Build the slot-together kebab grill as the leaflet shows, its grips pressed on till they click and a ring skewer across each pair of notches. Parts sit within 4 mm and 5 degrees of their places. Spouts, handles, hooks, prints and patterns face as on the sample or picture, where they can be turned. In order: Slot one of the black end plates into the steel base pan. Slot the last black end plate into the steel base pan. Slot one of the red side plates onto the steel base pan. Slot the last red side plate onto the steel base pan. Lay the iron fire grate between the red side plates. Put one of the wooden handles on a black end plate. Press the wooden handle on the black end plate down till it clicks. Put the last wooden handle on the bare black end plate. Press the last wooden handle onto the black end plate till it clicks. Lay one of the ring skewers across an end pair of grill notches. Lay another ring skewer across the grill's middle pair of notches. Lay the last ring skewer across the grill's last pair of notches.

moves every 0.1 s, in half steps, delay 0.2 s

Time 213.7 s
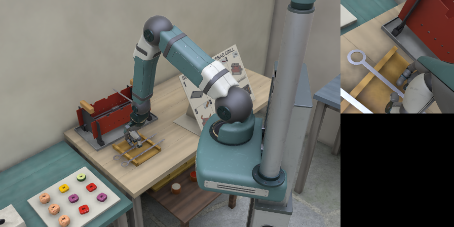C536 R458756543521594473435534567010t517529606i518564608m506544574e489613523

Rt500505500i501495500
hold
Ri500495500
Ri500495500
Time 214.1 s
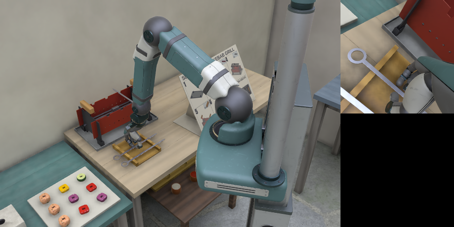C536 R458756543521594473435534567005t517532607i518561608m506544574e489613523

Rt500502500i500495500
Ri501494500
Rt500503500i501494500
Rt500499499i500498499
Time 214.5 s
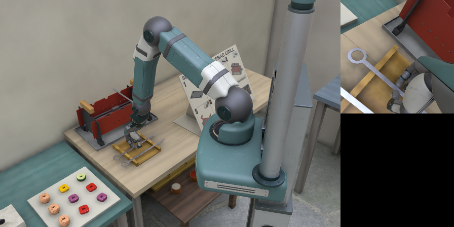C536 R458756543521594473435534567000t517535607i518556609m506544574e489613523

Rt500501498i500498497m500500497
hold
Rt501504498i501497498m500500497
Ri500498500m500500497
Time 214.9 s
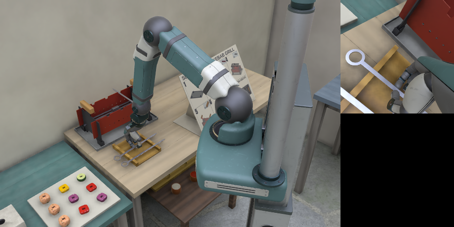C536 R458756543521594473435534567000t517535606i519554607m506544572e489613523

Ri500498500m500500497
R500498500t500501500m500500497
R500484500t500501500i500498499m500500497
R500466502t500502500
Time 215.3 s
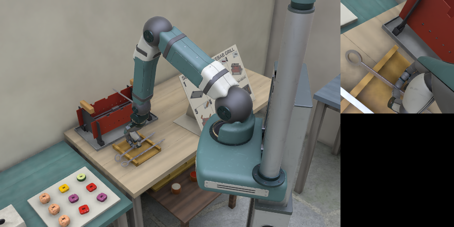C536 R458756543521594473435534567000t518537605i519552607m506544569e489613523

R497442504500498498500
R495424505500494498500
R489406516501484494500i500498499
R483396527502472490500
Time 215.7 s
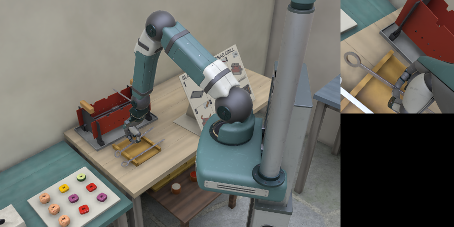C536 R457745544522594473434534566000t518537606i519552607m507544567e493604520

R471400545503456484500
R460414558502444480500t500502499
R457438563500438478500
R457458565500434480500
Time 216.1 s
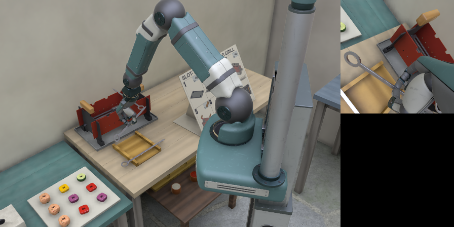C536 R452725553538591484421541546000t518537606i519552607m507544567e499596516

R459474565499432482500
R461484566497432483500
R461492566497434483500
R463496564495434485500
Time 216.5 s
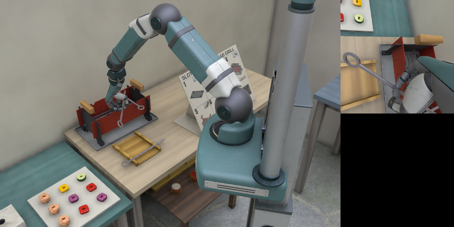C536 R444718567553585506415553505000t517537606i519552607m507544567e494604521

R466500563494434487500
R466506561494438489500
R471514554493446493500
R478520543495456495500
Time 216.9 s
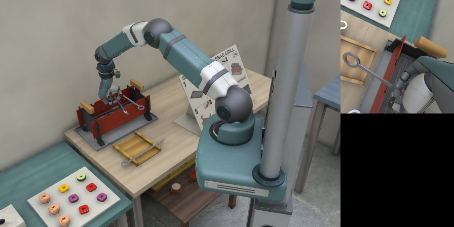C536 R437718581553580528428560464000t517537606i519552607m507544567e488620527

R485524528496472497500
R491526515498486498500
R497518506500494500500
R498506502
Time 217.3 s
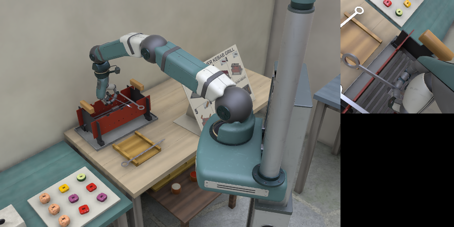C536 R433723588549579536440561447000t517537606i519552607m507544567e485634531

hold
hold
R502506502502506502500
R503512505504514503500
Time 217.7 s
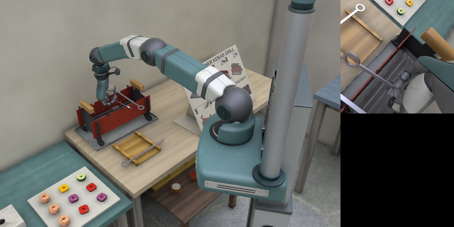C536 R433724588548580537441561447000t517537606i519552607m507544567e485635531

R505514505503516505500
R505514505503516505500
R504514503
R500516500
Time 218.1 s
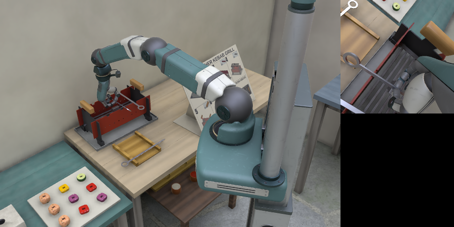C536 R434727589550580534434560455000t517537606i519552607m507544567e486634532

R500514500
R500512500500500500500
R500510500
R500510500
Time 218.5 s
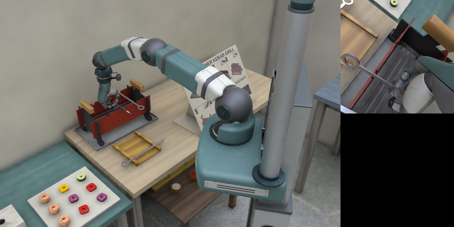C536 R434730589550580534433560456000t517537606i519552607m507544567e485636532

R500506500
hold
hold
Rt500501500i500499500
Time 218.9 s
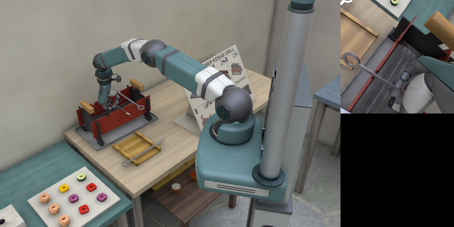C536 R434731589550580534433560456000t517537606i519551607m507544567e485637532

Rt500500501i500499500
Rt500498500i500502500
Rt500496500i499504499
Rt500490500i499513499m500500502
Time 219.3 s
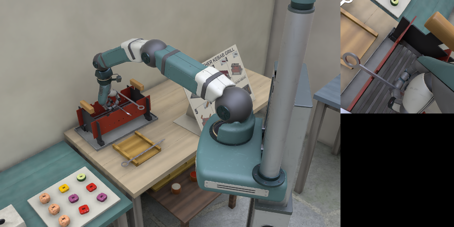C536 R434731589550580534433560456000t517536606i519552607m507544567e485637532

Rt500491501i498512500m500500505
Rt500496500i499508501
Rm500500505
Rt500502500
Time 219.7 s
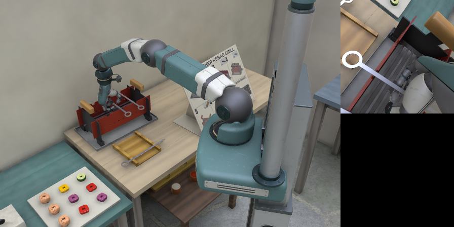C536 R434731589550580534433560456011t517528606i518564607m507544571e485637532

hold
Rm500500501
hold
R500496500
R498492500
R496482497
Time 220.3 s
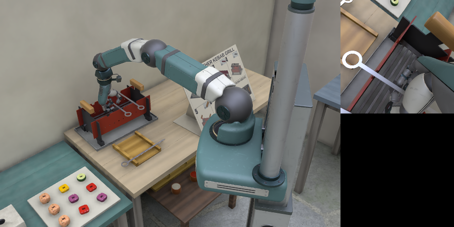C536 R434731589550580534433560456010t517530607i518564607m507543574e485637532

R495466495
R495466495
R496480497
hold
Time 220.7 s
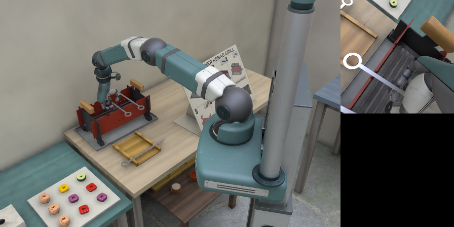C536 R433726589550580534433560456010t517530607i518564607m507543574e485633531

hold
hold
R500486498
R502470492500496500500
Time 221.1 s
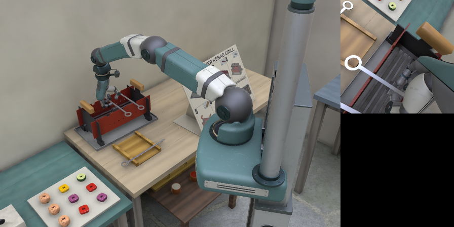C536 R433725588550580534433560456010t517530607i518564607m507543574e485633531

R501458476498484498500
R503458454495470495500
R505476432493456493500
R511498419491446492500
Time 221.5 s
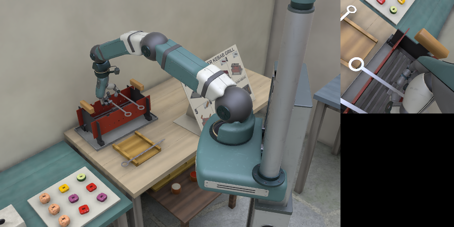C536 R433717584547580538439560448010t517530607i518564607m507543574e486625528

R519520414489440492500
R524532415487436491500
R532542417485434491500
R539548422485436491500
